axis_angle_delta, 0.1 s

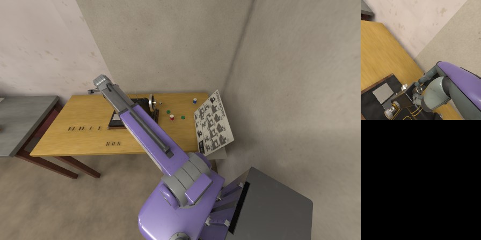R 770 -184 1048, 0 0 -100, 80 -60 0, 13, tips 15 33 122, 24 61 123, 6 61 123, -8 31 78, -18 33 70. Base. Head -55 52. Camera 0 109 1669, 35 -50 -79, -82 -58 0

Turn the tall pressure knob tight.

position: 0.0 0.1 0.0; rotation: 0.00 0.01 -1.00 5.5; gripper: 0.0; thumb: 0.3 2.3 -1.1; index: -0.2 -1.0 -0.3; middle: -0.1 -1.1 -0.6; ring: 0.0 -0.1 -0.4; little: 0.1 -0.1 -0.4
base: 0.0 0.0 0.0
